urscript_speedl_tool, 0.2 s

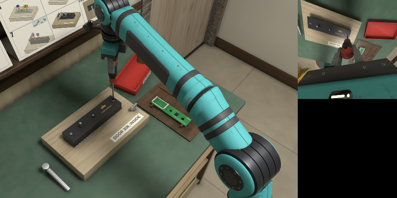R -64 726 774, 0 100 0, 16 0 99, 31. Base. Camera 992, 6 75 66, 100 -8 0

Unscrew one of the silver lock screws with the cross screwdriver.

speedl(in_tool([0.003, 0.002, 0.015, 0.02, -0.01, -1.01]), a=5)
rq_move(205)
set_base([0.000, 0.000, 0.00])
